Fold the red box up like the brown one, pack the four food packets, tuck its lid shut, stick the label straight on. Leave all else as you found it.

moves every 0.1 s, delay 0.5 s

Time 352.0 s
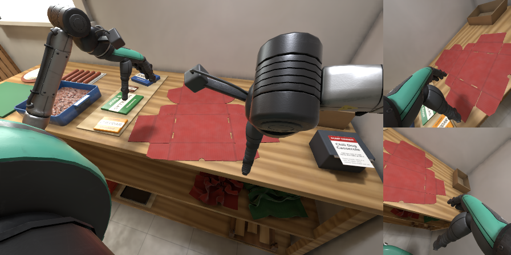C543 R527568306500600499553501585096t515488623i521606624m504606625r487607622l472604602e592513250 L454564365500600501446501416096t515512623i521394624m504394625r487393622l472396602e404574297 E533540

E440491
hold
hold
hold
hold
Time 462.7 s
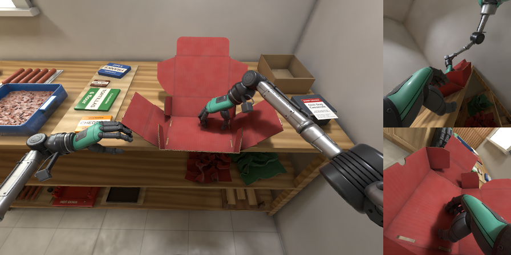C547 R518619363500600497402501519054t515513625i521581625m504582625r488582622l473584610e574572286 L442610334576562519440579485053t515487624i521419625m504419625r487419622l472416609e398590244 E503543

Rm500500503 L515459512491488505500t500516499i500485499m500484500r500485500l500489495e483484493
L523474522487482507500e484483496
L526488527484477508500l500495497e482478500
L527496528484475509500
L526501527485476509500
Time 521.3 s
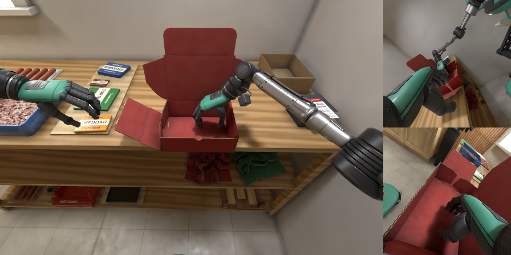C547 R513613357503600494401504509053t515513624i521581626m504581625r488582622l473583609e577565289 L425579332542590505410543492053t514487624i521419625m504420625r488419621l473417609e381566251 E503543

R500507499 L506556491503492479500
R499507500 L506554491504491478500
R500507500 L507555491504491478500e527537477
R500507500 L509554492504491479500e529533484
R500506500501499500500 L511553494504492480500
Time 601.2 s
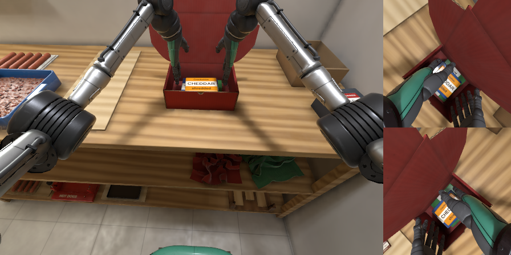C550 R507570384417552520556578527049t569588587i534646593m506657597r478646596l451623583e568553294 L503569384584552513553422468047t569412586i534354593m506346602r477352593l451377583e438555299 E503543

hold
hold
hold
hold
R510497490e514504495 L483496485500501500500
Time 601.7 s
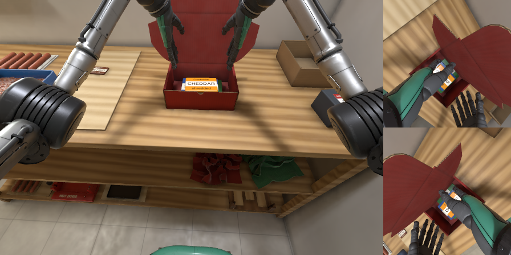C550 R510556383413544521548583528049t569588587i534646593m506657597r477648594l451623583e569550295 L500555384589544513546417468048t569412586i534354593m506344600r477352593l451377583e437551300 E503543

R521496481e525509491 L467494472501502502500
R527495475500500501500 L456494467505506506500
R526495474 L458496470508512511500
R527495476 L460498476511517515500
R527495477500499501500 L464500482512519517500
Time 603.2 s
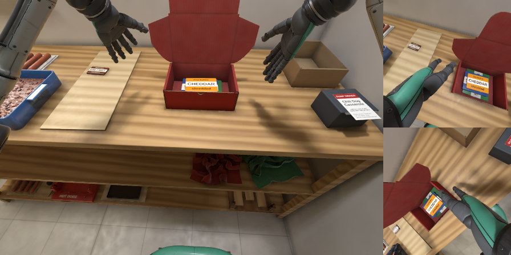C550 R538551359411541521546584529049t569588587i534646593m506657597r477648594l451623583e596561278 L463556362557582497545466418048t569412586i534354593m506344600r477352593l451377583e403556286 E503543

R526494476500499501500e529489471 L472503486513519518500
R527494476 L472504486513519518500
R527495476500500501500 L471504486514519518500
R524495477 L473504487513518517500
R515497485500499501500 L482502491508512511500
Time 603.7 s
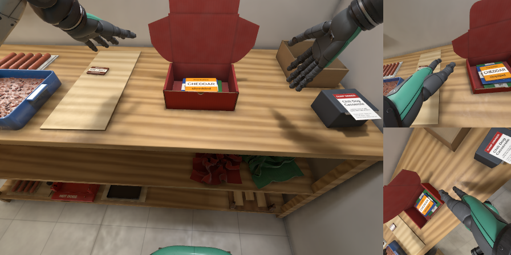C550 R550549348411540521544585528049t569588587i534646593m506657597r477648594l451623583e604562270 L449558357531595503524496403048t569412587i535354593m506344600r477352593l451377583e392555277 E503543

hold
R501500501
hold
hold
hold
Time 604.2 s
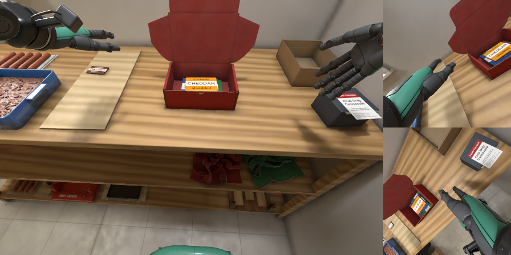C550 R563546337410538521543586529049t569588587i534646593m506657597r477648594l451623583e615558256 L435560351504598520489520403048t569412587i534354593m506344600r477352593l451377583e378549259 E503543

hold
R500500499 L500500499
hold
hold
hold
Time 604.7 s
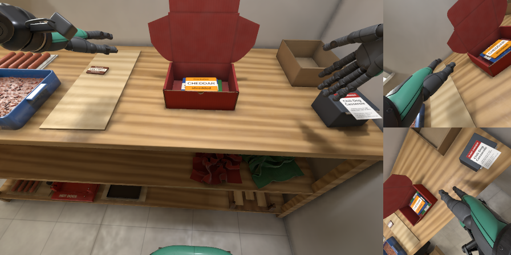C550 R563546336410538520542586529049t569588587i534646593m506657597r477648594l451623583e616558254 L434560350503598521487521403048t569412586i534354593m506344600r477352593l451377583e376547256 E503543

Lt501503502i499501503
Lt506522515i495509512m500502503r501502503
Lt494555532i491524523m499521517r504511512l503502503
Lt462583536i489534526m499536523r507525522l509505508
Lt448577523i492526518m499538519r508529521l514511513
Lt453551507i495514508m499526510r507529516l514515514
Lt478525497i498509504m499515503l512512510
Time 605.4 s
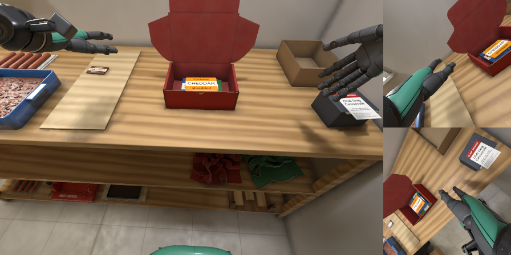C550 R563546336410538520542586529049t569588587i534646593m506657597r477648594l451623583e616558254 L434560350503598521487521403049t569414588i534355594m506344600r477352593l451377583e376547256 E503543

Lt488509497m500509501r502510504
Lm500505500r500504501l504503502
B502501500
Lt499501500 B508506500
B516513500
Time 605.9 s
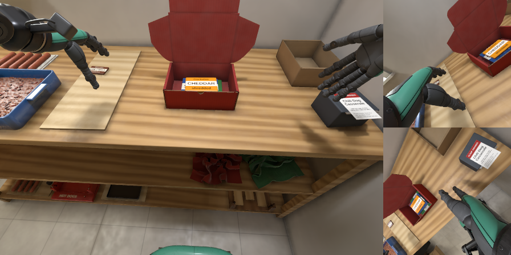C550 R563546336410538520542586529049t569588587i534646593m506657597r477648594l451623583e616558254 L434560350503598521487521403096t523506625i522389622m504387625r487387620l466390599e376547256 E503543

B525521500
B532526500
B537530499
B539531499
B539530499
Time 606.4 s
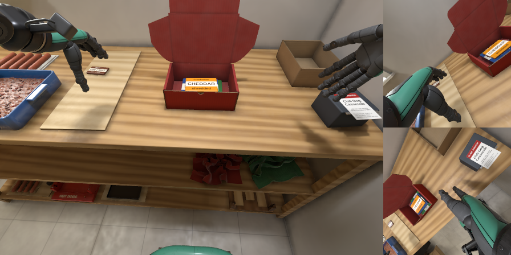C550 R563546336410538520542586529049t569588587i534646593m506657597r477648594l451623583e614558256 L434560350503598521487521403096t515512623i521394624m504394625r487393622l472396602e375548258 E503543

B536528500
B531525500
B524520500
B516513500
hold
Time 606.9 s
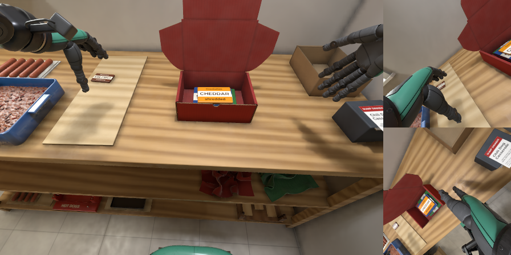C550 R563546336410538520543586529049t569588587i534646593m506657597r477648594l451623583e616558254 L434560350503598520487521403096t515512623i521394624m504394625r487393622l472396602e377547256 E503543

hold
hold
hold
hold
R498500502
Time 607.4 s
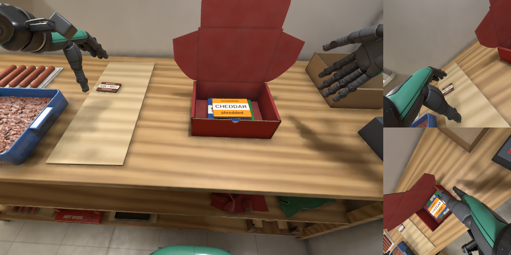C550 R563546336410538520543586529049t569588587i534646593m506657597r477648594l451623583e617558253 L434561350503598520487520403096t515512623i521394624m504394625r487393622l472396602e377547255 E503543

hold
hold
hold
L492507519497500500500t500495501i500510501m500506500r500506500l500504502
L484514540494501500500t500489501i500515501m500511500r500511500l501508504
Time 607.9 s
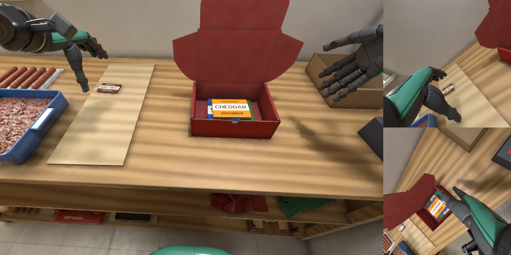C550 R563546336410538520542586529049t569588587i534646593m506657597r477648594l451623583e616558254 L434560350503598521487521403096t515512623i521394624m504394625r487393622l472396602e376547256 E503543

L480519552493501500500t500489501m500512500r500512500l501508504
L480519552493501501500i500505500m500510500r500505500
L480518550494501501500t499494500i500501500m500505500r500505500l500505502
L481517550494501501500i500502501m500501500
L481520549494500501500t500490501i500506501m500501500
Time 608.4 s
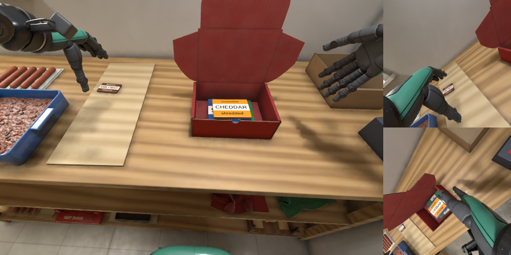C550 R563546336410538520542586529049t569588587i534646593m506657597r477648594l451623583e616558255 L433561352503598520487520403096t515512623i521396625m504395625r487395622l472396603e377548258 E503543

L482525547494500501500t500499500i500501500
L486532535496500501500i500499500
L491537521
L495540509500500501500i500498500
L498539503
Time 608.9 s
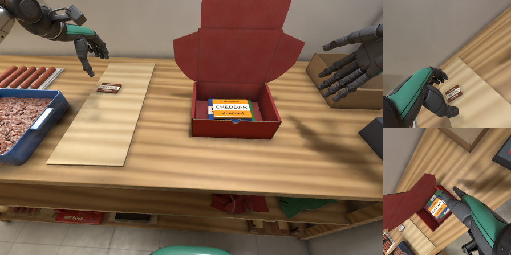C550 R563546336410538520543586529049t569588587i534646593m506657597r477648594l451623583e616558254 L422571379503600505485506401074t515498624i521409626m504408625r488408622l472407607e394554280 E503543

L500527500
hold
hold
hold
hold
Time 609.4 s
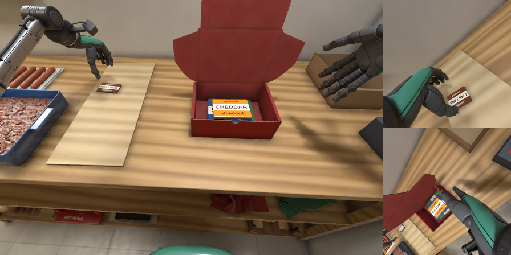C550 R563546336410538520543586529049t569588587i534646593m506657597r477648594l451623583e616558254 L416588392503600499485499401073t515497624i521409626m504409625r488408622l472407608e403556286 E503543

hold
hold
L500500501
hold
hold
hold
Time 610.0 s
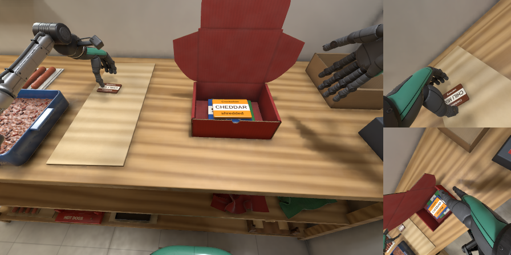C550 R563546336410538520542586529049t569588587i534646593m506657597r477648594l451623583e616558254 L416593392502600500485500401073t515497624i521409626m504409625r488408622l472407608e403557285 E503543

L497510497500498500500
L495519494500497500500
L495522494500497500500
L498515498
L500513500
L501512500
L501508499
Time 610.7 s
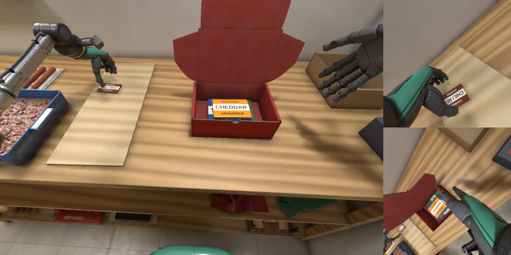C550 R563546336410538520542586529049t569588587i534646593m506657597r477648594l451623583e616558254 L416595391502600500487500401073t515497624i521409626m504409625r488408622l472407608e402559284 E503543

L500503499
hold
hold
Lt500497500i500501499m500503500r500503500l500508502
Lt500491500i500507499m500509500r500508500l500513502
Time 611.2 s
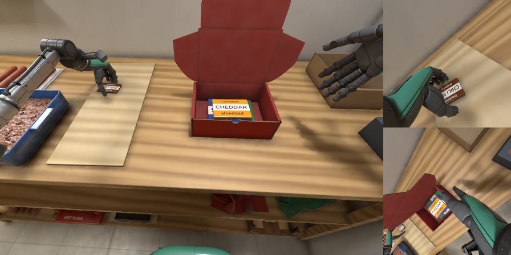C550 R563546336410538520542586529049t569588587i534646593m506657597r477648594l451623583e616558254 L415603391502600500489500401073t515497624i521409626m504409625r488408622l472407608e402561283 E503543

Lt500488500i500511500m500512501r500512500l500516501
Lt500488500i500513500m500512500r500512500
Lt500489500i500512500m500512500r500511500l500504500
Lt500499500i500501500m500499500r500503500l500497500
Lt501492499i500501500m500498500
Lt501486499i500503500m500498500r500501500
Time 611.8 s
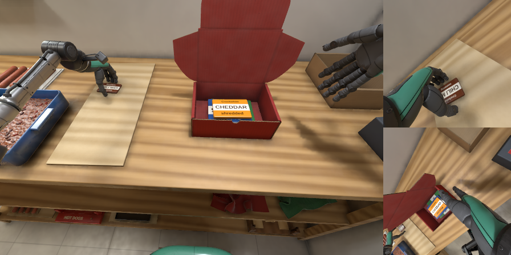C550 R563546336410538520542586529049t569588587i534646593m506657597r477648594l451623583e616558254 L415603391502600501488501401066t515493624i521413625m504412625r488413622l472417610e402561283 E503543

Lt501485498i500505499
Lt500485498i500509499m500504500l500502500
L500502500i500510499m500505500l500503500
L500496500e498495501
L500489500
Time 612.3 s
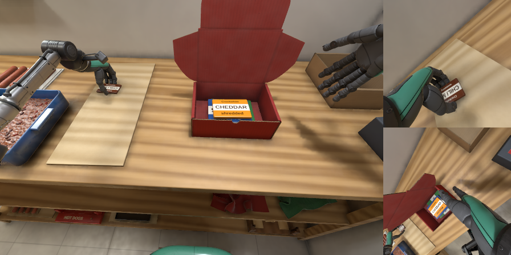C550 R563546336410538520542586529049t569588587i534646593m506657597r477648594l451623583e616558254 L415603391502600500488501401052t516486624i521420625m504419625r487421622l472421609e402561283 E503543

L500477500
L500467500
L500459500
L500457500
L500456500
L500458500t499485498
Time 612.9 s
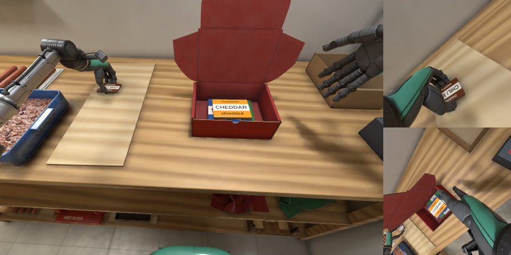C550 R563546336410538520542586529049t569588587i534646593m506657597r477648594l451623583e616558254 L415601390502600500488500401050t516486624i521420625m504420625r487421622l472423609e401560283 E503543

L500472500
hold
hold
hold
hold
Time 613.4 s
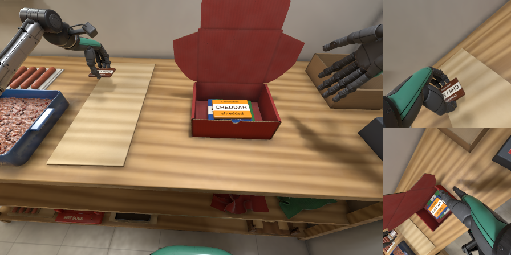C550 R563546336410538520542586529049t569588587i534646593m506657597r477648594l451623583e616558254 L415580390502600500488500401050t516486624i521421625m504420625r487421622l472423609e401552286 E503543

hold
B497494500
B492483500
B485471501
B481463501
B479460501
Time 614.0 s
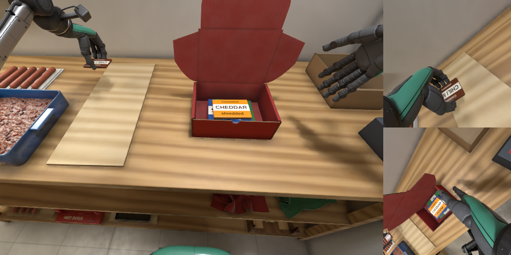C550 R563546336410538520542586529049t569588587i534646593m506657597r477648594l451623583e616558254 L415576390502600500488500401050t515486624i521421625m504420626r487421622l472423609e401551286 E503543

B481462501
B484468501
B490479501
hold
hold
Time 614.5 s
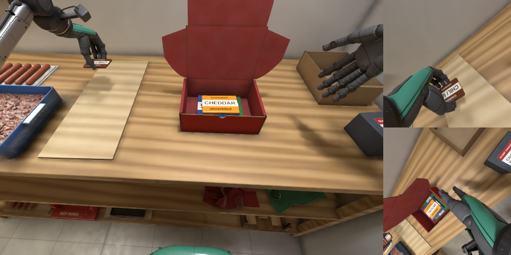C550 R563546336410538520542586529049t569588587i534646593m506657597r477648594l451623583e615558255 L415575391502600500488500401050t515486624i521421625m504420626r487421622l472423609e400551287 E503543

hold
hold
hold
hold
hold
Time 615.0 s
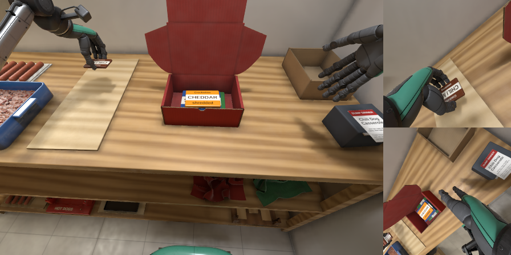C550 R563546336410537520542586529049t569588587i534646593m506657597r477648594l451623583e615558255 L415575391502600500488500401050t515486624i521421625m504420626r487421622l472423609e400551287 E503543

hold
hold
hold
L504499498
L519499490
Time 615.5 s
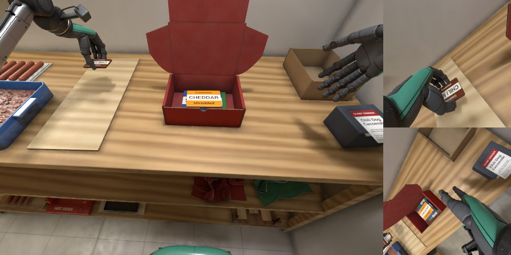C550 R563546336410538520542586529049t569588587i534646593m506657597r477648594l451623583e616558254 L415575390502600500488500401050t515486624i521421625m504420626r487421622l472423609e400551287 E503543

L535499481500499500500
L545499475
L547498474500499500500
L548498475500499500500
L548499475i499509499r501503499
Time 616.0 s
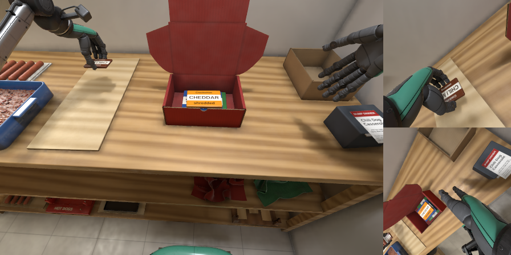C550 R563546336410538520542586529049t569588587i534646593m506657597r477648594l451623583e616558254 L418575389502600500489500401050t515486624i521421625m504420626r487421622l472423609e400552286 E503543

L548499476499499499500
L547499476
L549499479499499500500e513503508
L550500482500499500500
L552499487500499500500
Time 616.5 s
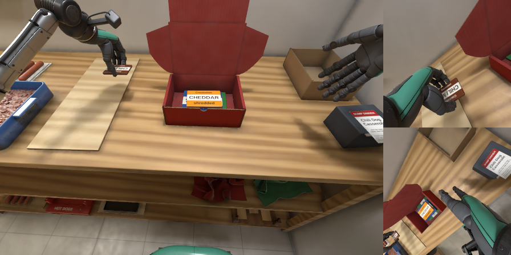C550 R563546336410538520542586529049t569588587i534646593m506657597r477648594l451623583e616558254 L438575378502600501490501400050t515486624i521421625m504420626r487421622l472423609e399556283 E503543

L552500491
L553499493500499500500
L553500493
L553500493500499500500
L552500494e536496514
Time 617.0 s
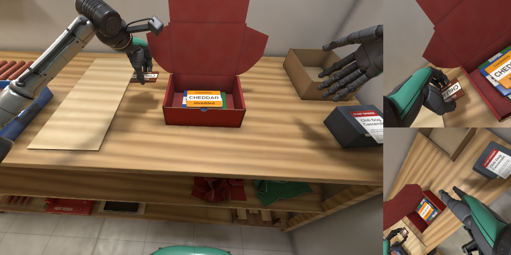C550 R563546336410538520543586529049t569588587i534646593m506657597r477648594l451623583e616558254 L466575367502600500493500400050t514486624i521421625m504420626r488422621l472423609e407560287 E503543

L552503493500499500500e536496512
L550506494e536498509
L537516495e527504503
L522524497e514509498
L508531498500499499500e503512494
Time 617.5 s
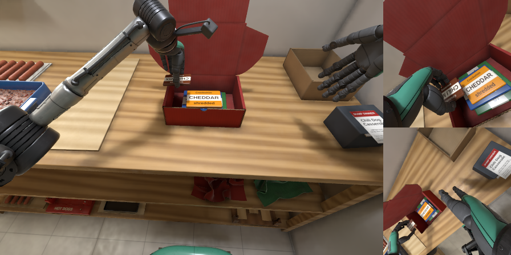C550 R563546336410538520543586529049t569588587i534646593m506657597r477648594l451623583e616558254 L492576364502600500494500400050t514486624i521421625m504420626r488422621l472423609e425560295 E503543

L502530499e498513494
L499522500
L499515500
L500509500
L500508500
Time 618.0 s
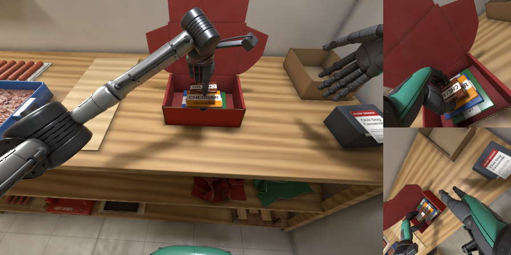C550 R563546336410538520542586529049t569588587i534646593m506657597r477648594l451623583e616558254 L508583362502600500495500400050t514486624i521421625m504420626r488422621l472423609e435561297 E503543

hold
L499502499t501485498i500509499r499501500
hold
hold
hold
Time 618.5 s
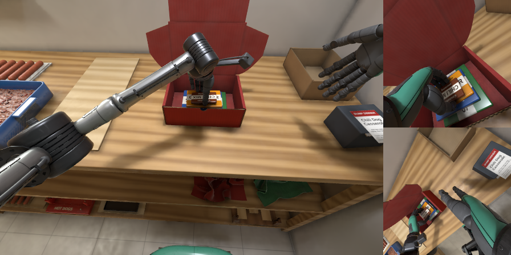C550 R563546336410538520542586529049t569588587i534646593m506657597r477648594l451623583e616558254 L508592363503600500496500400050t514486624i521421625m504420626r488422621l472423609e435565294 E503543

Lt500492500i500505500m500502500r500500501
Lt499500500i500501500m500500501r501500500
Lt500501500i500499500m500499500r500499500l500499500
Lt500501500i500498500m500498500r500499500l500498500
Lt500501500i500497500m500497500r500497500l500497500
Lt500502500i500497500m500496500r500497500l500496500
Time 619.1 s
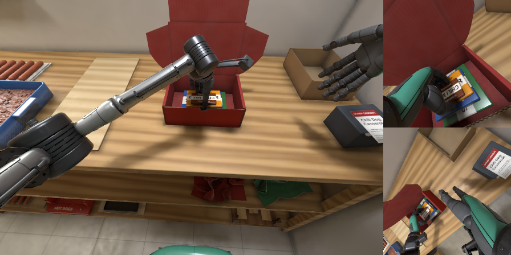C550 R563546336410538520542586529049t569588587i534646593m506657597r477648594l451623583e616558254 L508592362503600500495500400051t515486624i521420625m504420626r488422621l472423609e435566294 E503543

Lt500508500i500492500m500489500r500490500l500488500
Lt501509500i500492500m500486500r500490500l500487499
Lm500486500
Lm500490500
Lt500501500
Lr500499501
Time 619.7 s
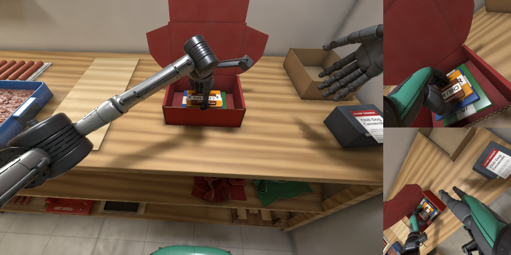C550 R563546336410538520542586529049t569588587i534646593m506657597r477648594l451623583e616558254 L508592362503600500496500400057t514489625i521417626m504418625r488418621l472420609e435566294 E503543

L500497501m500499500
L500491501
L500482500m500503500
L500475499m500505500
L500468500m500505500
L500463500
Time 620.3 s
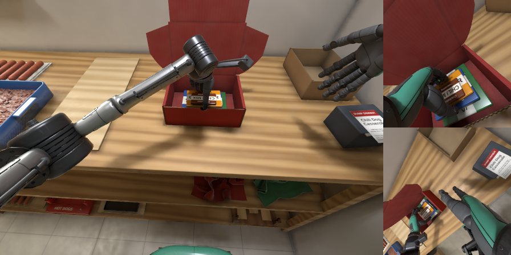C550 R563546336410538520542586529049t569588587i534646593m506657597r477648594l451623583e616558254 L508593362503600500496500400076t515498625i521410626m504404625r488409621l472408608e435566294 E503543

L501468500m500502500
L501483500
L500496500
hold
hold
